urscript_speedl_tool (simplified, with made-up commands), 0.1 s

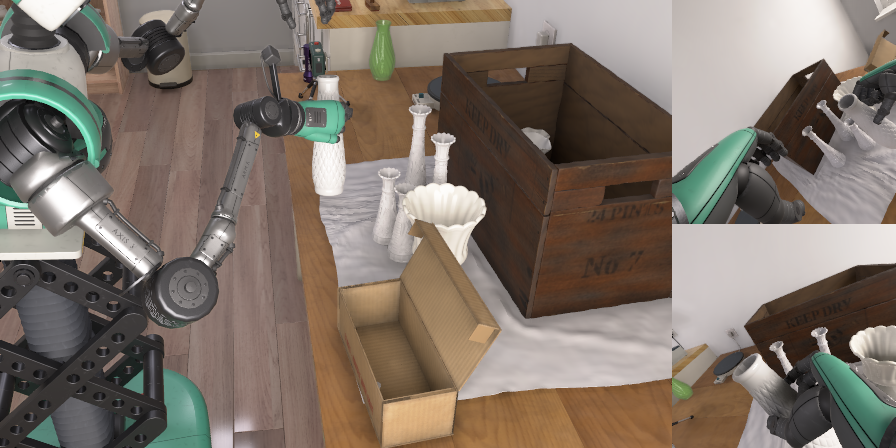R -16 597 1274, 6 51 86, 100 -2 -5, 25, tips 15 19 124, 14 74 125, 6 45 63, -10 43 56, -22 42 51. L -59 475 1475, 29 96 -2, -89 28 37, 63, tips 15 -8 124, 21 -85 126, 4 -86 125, -12 -86 122, -28 -88 109. Camera 858, 0 55 83, 100 0 0

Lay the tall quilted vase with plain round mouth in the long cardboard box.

right: speedl(in_tool([-0.108, 0.030, -0.144, 0.18, -0.64, -0.14]), a=5)
right: rq_move(228)
right: set_thumb([0.000, 0.000, 0.000])
right: set_index([0.000, 0.000, 0.000])
right: set_middle([0.000, 0.000, 0.000])
right: set_ring([0.000, 0.000, 0.000])
right: set_little([0.000, 0.000, 0.000])
left: speedl(in_tool([-0.047, 0.035, 0.001, 0.00, 0.00, 0.00]), a=5)
left: rq_move(88)
left: set_thumb([0.000, 0.000, 0.000])
left: set_index([0.000, 0.000, 0.000])
left: set_middle([0.000, 0.000, 0.000])
left: set_ring([0.000, 0.000, 0.000])
left: set_little([0.000, 0.000, 0.000])
